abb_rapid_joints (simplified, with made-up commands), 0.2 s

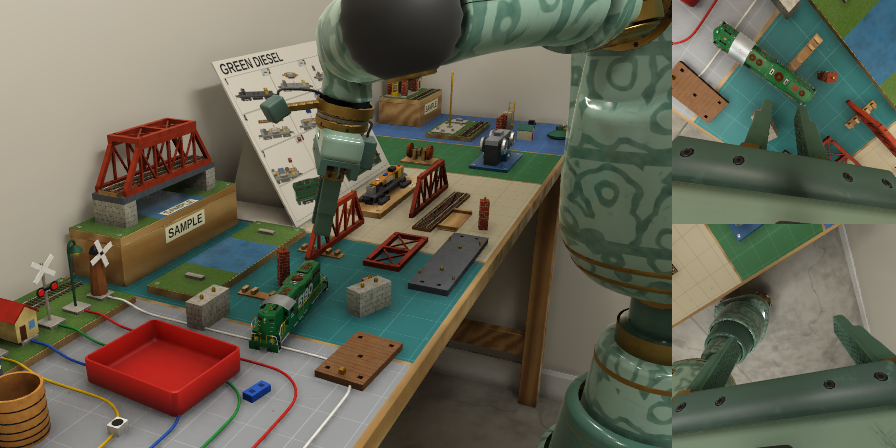R joints 23 128 -17 128 147 -85 46, 296 -415 292, 0 0 -100, 0 -100 0, 110. L joints 77 90 -87 138 95 -95 126, 319 381 116, 15 12 -98, 71 -70 2, 27. Torso joints 368. Base. Camera -243 1010 421, 61 -71 -34, -76 -65 0
T_ROB_R: MoveAbsJ [22.7,128.3,-16.6,127.7,147.1,-85.5,45.7], v10, fine, tool0;
T_ROB_R: g_MoveTo 110.0;
T_ROB_L: MoveAbsJ [76.5,89.6,-87.1,138.4,95.4,-95.4,126.1], v10, fine, tool0;
T_ROB_L: g_MoveTo 26.7;
Set_torso [368.2];
Set_base [0.0,0.0,0.0];

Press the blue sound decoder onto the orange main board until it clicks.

T_ROB_R: MoveAbsJ [22.6,128.3,-16.6,127.7,147.1,-85.5,45.7], v10, fine, tool0;
T_ROB_L: MoveAbsJ [74.5,98.7,-87.1,137.3,93.7,-92.7,131.2], v400, fine, tool0;
